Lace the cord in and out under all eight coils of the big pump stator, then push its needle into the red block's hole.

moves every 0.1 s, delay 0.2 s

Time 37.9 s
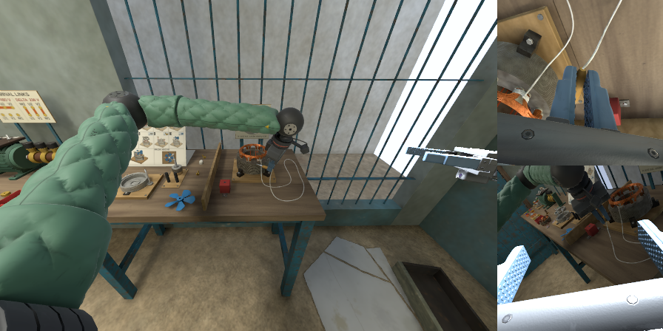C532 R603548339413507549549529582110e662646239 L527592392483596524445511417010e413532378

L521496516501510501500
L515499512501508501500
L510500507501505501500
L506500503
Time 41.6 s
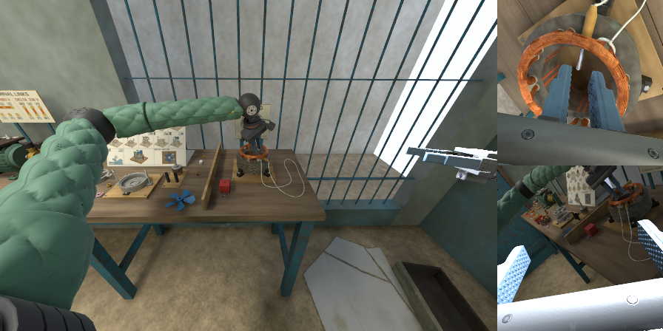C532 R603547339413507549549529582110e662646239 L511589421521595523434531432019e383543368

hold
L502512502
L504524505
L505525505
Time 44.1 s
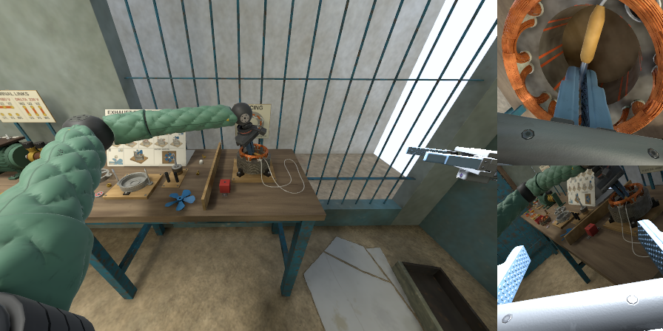C532 R603547339413507549549529582110e662646239 L504599433519595525444531423005e381548367

L500499498500497500500
hold
hold
L501499498500492501500
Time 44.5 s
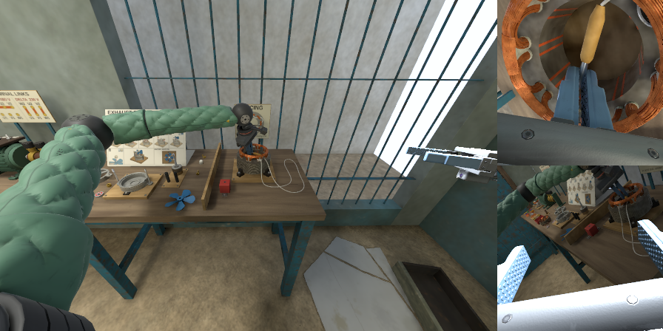C532 R603547339413507549549529582110e662646239 L503599432516595527451531419005e381548367

L500499497500484501500
L500499497500482500500
L499500496500482500500
L500500496500482500500e503495501
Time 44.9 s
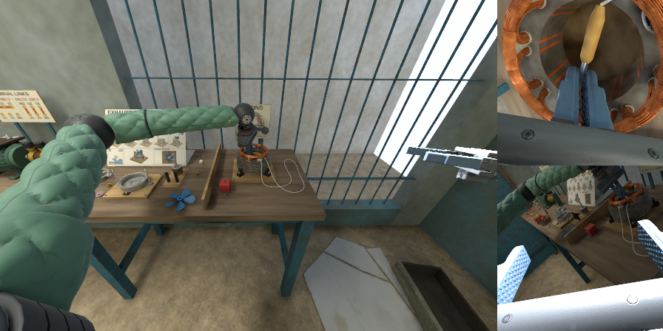C532 R603547339413507549549529582110e662646239 L503599432511595529467531411005e383547368

L501500496500482500500
L503499496500483501500
L506500496500486501500
L509499498500490500500
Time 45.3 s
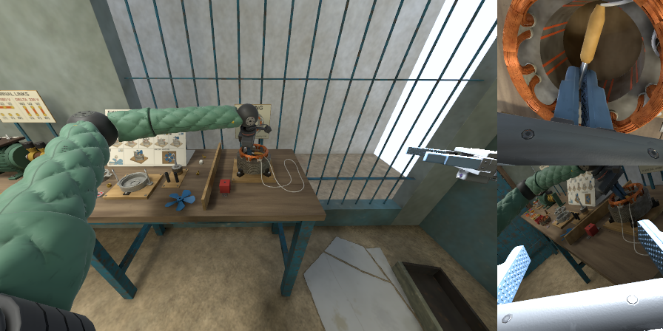C532 R603548339413507549549529582110e662646239 L503599430502595530492531405005e387545370

L512500499500495500500
L517500499500498500500
L519500499
L519500499
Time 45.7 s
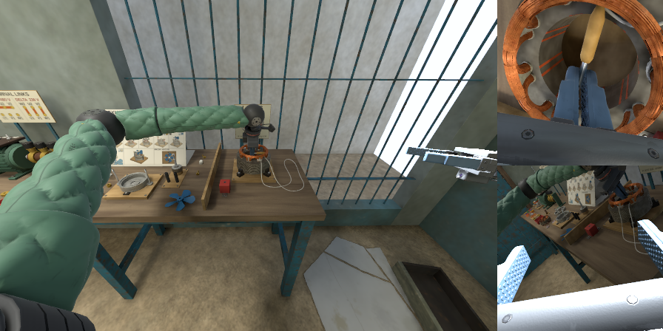C532 R603548339413507549549529582110e662646239 L508599430499595530501530405005e392545372

L517500499
L512501499
L507501499501500500514
L503501499
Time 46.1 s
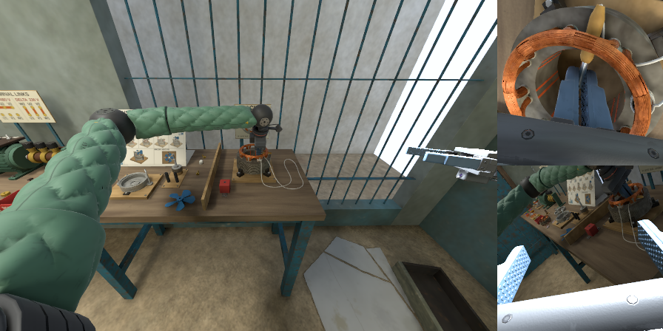C532 R603548339413507549549529582110e662646239 L515599430499595530501530405005e398545375

hold
hold
L500498499
L500490496
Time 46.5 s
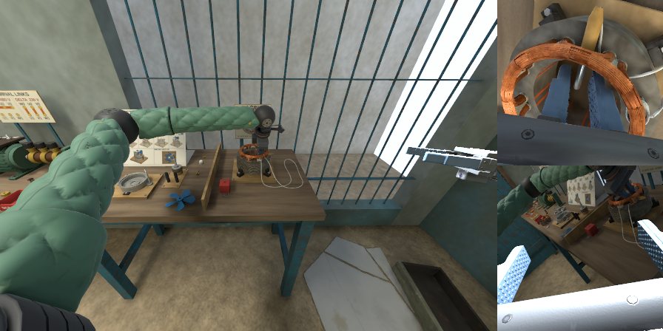C532 R603548339413507549549529582110e662646239 L516600430499595531501531405019e399545375

L501481493
L501474491
L502473491499500499505e494488496
L508478496494501496500
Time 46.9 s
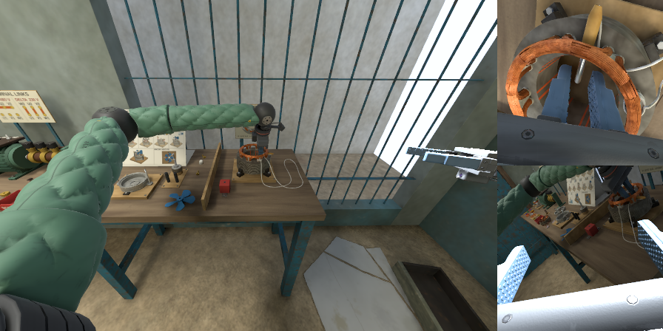C532 R603548339413507549549529582110e662646238 L516595428499595531501531405019e398542375

L514486501489501493500
L518496504487501491500
L520502505486502491500
L520506505486502491500
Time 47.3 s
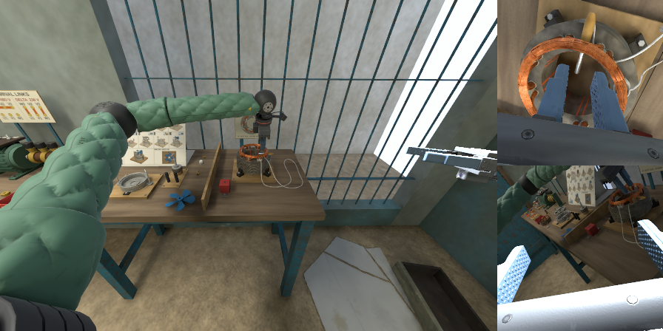C532 R603547339413507549549529582110e662646239 L520586428507598520503520402024e400542376

L516507503488501491500
L509504501493500494500
hold
hold
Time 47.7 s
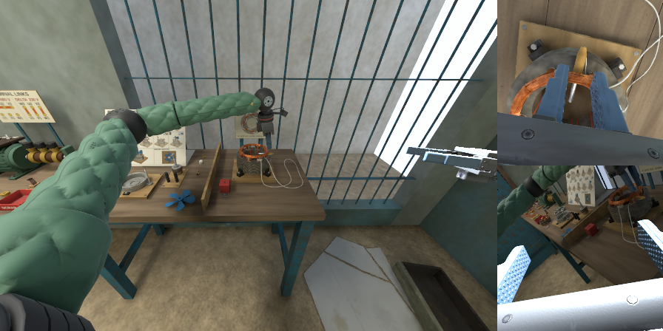C532 R603547339413507549549529582110e662646238 L527589430520598501502501400024e404548377

hold
hold
hold
L502510499500501504500
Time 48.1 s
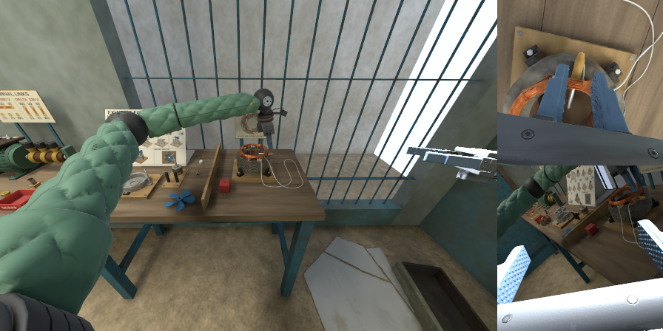C532 R603547339413507549549529582110e662646239 L527589430521598500502500400024e404548377

L504520498500502507500
L505521498500502505500
L503517499
L502511499
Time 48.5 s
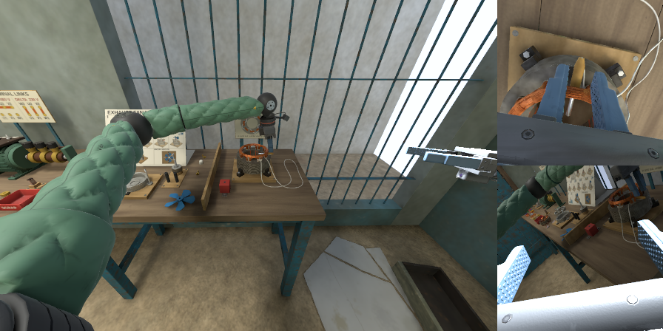C532 R603548339413507549549529582110e662646239 L528595430514599500500500400024e408549379

L501507499
L501503499
hold
L501500498500500501476
